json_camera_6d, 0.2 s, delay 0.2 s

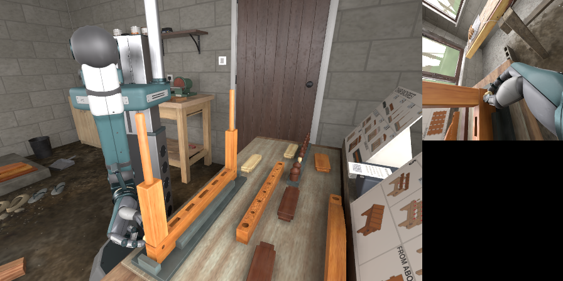R -152 220 464, 86 17 -48, -43 75 -50, 3, tips 16 34 124, 16 58 125, 7 45 63. Base. Camera 1199, -2 -94 -34
{"arm": {"position": [-0.152, 0.220, 0.464], "rotation": [-0.281, -0.636, -0.718, -0.429, 0.753, -0.499], "gripper": 0.003, "thumb": [0.016, 0.034, 0.124], "index": [0.016, 0.058, 0.125], "middle": [0.007, 0.045, 0.063]}, "base": [0.000, 0.000, 0.000]}

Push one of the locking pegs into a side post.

{"arm": {"position": [-0.140, 0.223, 0.457], "rotation": [-0.297, -0.597, -0.745, -0.417, 0.783, -0.461], "gripper": 0.004, "thumb": [0.016, 0.032, 0.124], "index": [0.016, 0.060, 0.125], "middle": [0.007, 0.045, 0.063]}, "base": [0.000, 0.000, 0.000]}
